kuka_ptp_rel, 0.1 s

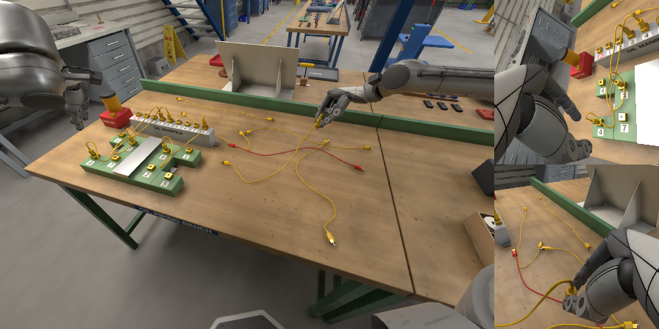R joints 76 89 -79 109 113 -33 26, 640 -338 173, -10 51 -86, 98 20 0, 2, tips 16 37 135, 17 62 136, 7 49 67, -11 47 60. L joints 96 80 -88 124 64 -85 72, 626 342 254, -5 31 -95, -98 -18 0, 16, tips 15 -28 134, 16 -73 136, 7 -47 80, -11 -43 71. Torso joints 685. Base. Head -9 46. Camera 134 -15 535, 69 -10 -72, -15 -99 0

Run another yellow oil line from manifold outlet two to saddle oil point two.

R: GRIP(0.0)
SET_base({forward -9.6, left -18.8, turn_left 0.29})
